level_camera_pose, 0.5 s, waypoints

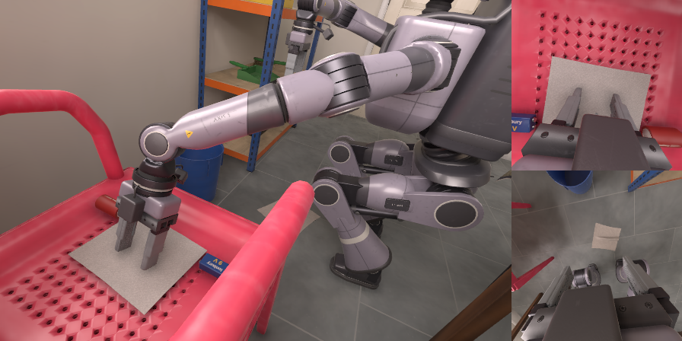R 161 175 929, 0 100 0, 43 0 90, 94. L -156 399 302, -18 93 -32, -87 0 49, 55. Camera 842, 8 54 84, 99 -15 0
R540544482500600500543500590094 L461600325482593468413500549055

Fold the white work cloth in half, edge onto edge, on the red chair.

L462601327483594471413499549045
